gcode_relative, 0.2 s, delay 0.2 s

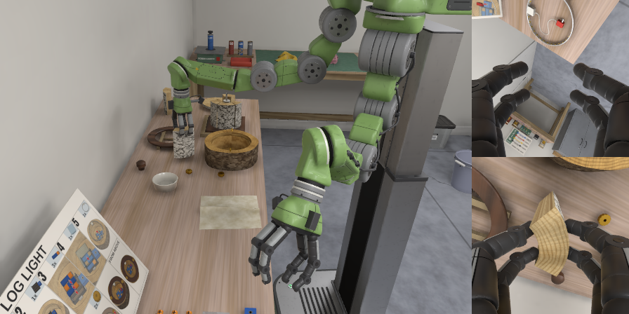R 619 -282 127, 0 0 -100, -35 94 0, 28, tips 17 -22 145, 18 22 146, -18 22 146, -18 -22 146. L 407 620 252, 36 46 -81, -87 -14 -47, 51, tips 18 33 147, 18 -33 147, -18 -33 147, -18 33 147. Base. Camera 540 1124 779, -8 -87 -48, -100 8 3

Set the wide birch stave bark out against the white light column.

T1 G91 G1 X-2.2 Y-8.6 Z49.1 A-0.7 B-2.6 C2.0 S13.2
T2 G91 G1 X0.0 Y0.0 Z0.0 A0.0 B0.0 C0.0 S51.0
